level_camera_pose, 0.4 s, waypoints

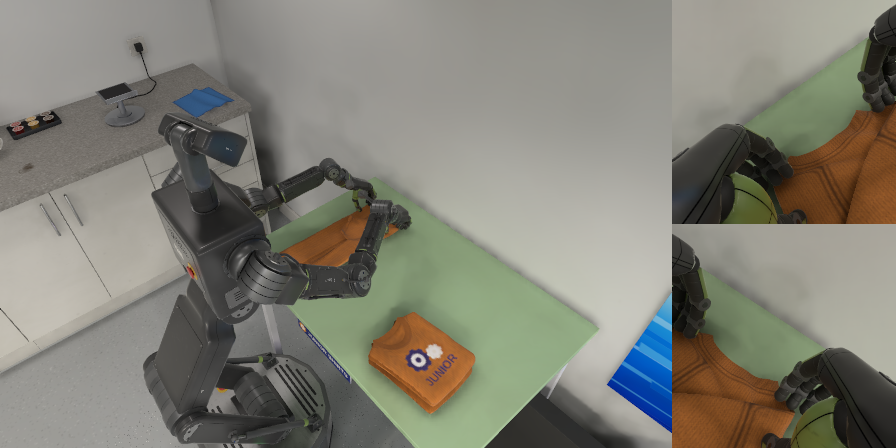R 147 1156 1221, -10 98 17, 72 -5 70, 32, tips 15 23 125, 21 71 126, 4 70 125, -13 71 122, -27 73 109. L 60 1159 1339, 13 98 -15, -88 5 -48, 32, tips 15 -23 125, 21 -70 125, 4 -70 125, -13 -71 122, -28 -73 109. Base. Camera 1986, -3 68 73, 100 4 0
R537789555490598517572495570032t500500500i500500500m500500500r500500500l500500500 L515790585513598485412505452032t500500500i500500500m500500500r500500500l500500500 B500500500

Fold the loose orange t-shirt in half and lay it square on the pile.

R536791555t500500499 L515792584513598485412505452032
